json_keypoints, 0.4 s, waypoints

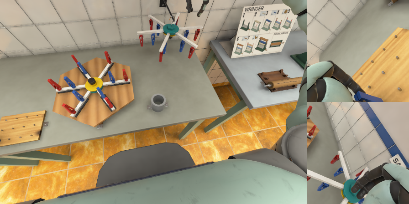R 580 -264 352, 0 0 -100, 82 57 0, 26, tips 13 20 105, 18 59 105, 3 59 105. L 341 637 71, 0 0 -100, -100 0 0, 3, tips 13 -27 105, 13 -49 106, 6 -36 62. Base. Camera 106 -12 587, 47 -11 -88, -19 -98 2
{"right": {"points": [580.2, -264.3, 472.1, 561.5, -277.5, 352.0, 599.4, -251.4, 352.1], "thumb": [12.7, 20.0, 104.7], "index": [17.7, 58.7, 105.0], "middle": [3.1, 58.7, 105.5]}, "left": {"points": [340.7, 637.7, 190.9, 329.4, 637.4, 70.9, 352.1, 637.3, 70.9], "thumb": [12.6, -27.1, 105.2], "index": [13.4, -48.8, 106.3], "middle": [5.5, -36.0, 62.3]}, "base": [0.0, 0.0, 0.000]}

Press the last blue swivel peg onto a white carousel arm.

{"right": {"points": [580.1, -264.3, 472.1, 561.5, -277.5, 352.0, 599.3, -251.4, 352.1], "thumb": [12.9, 20.4, 104.7], "index": [17.7, 58.8, 105.0], "middle": [3.2, 58.8, 105.5]}, "left": {"points": [340.6, 637.8, 190.4, 330.4, 637.5, 70.5, 350.8, 637.4, 70.4], "thumb": [14.7, -42.3, 100.0], "index": [16.3, -34.5, 100.1], "middle": [5.5, -36.0, 59.3]}}
